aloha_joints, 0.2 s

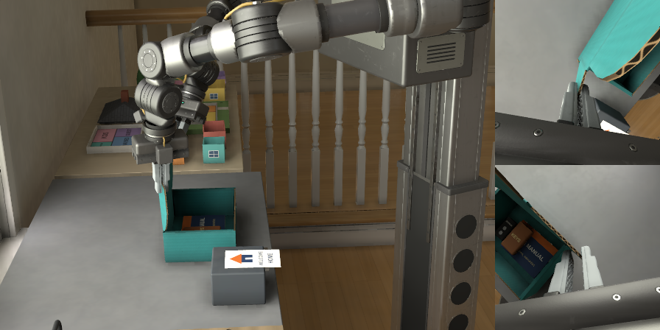R joints 37 73 -70 121 -29 -30 -97, 447 -355 176, 51 26 -82, 46 -89 1, 14. L joints 85 -12 -113 51 -63 14 -117, 575 -61 198, -1 -14 -99, -100 8 0, 3. Torso joints 888. Base. Camera 1052 1465 863, -38 -85 -36, -91 42 -3
[1.491, -0.210, -1.965, 0.892, -1.095, 0.241, -2.045, 0.03, 0.645, 1.266, -1.226, 2.113, -0.501, -0.529, -1.700, 0.12, 0.888, 0.000, 0.000, 0.000]

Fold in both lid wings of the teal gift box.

[1.491, -0.210, -1.966, 0.890, -1.094, 0.239, -2.045, 0.00, 0.645, 1.265, -1.225, 2.113, -0.503, -0.529, -1.699, 0.12, 0.888, 0.000, 0.000, 0.000]
